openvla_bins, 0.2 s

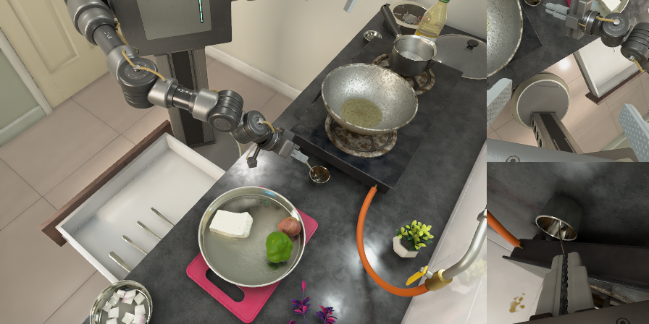R 172 -12 1006, 76 38 53, -42 -35 84, 3. L 198 -376 798, -30 74 60, -91 -4 -41, 110. Camera 1053, 1 -57 -82

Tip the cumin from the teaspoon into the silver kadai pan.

129 125 135 105 136 129 0 128 128 128 128 128 128 255
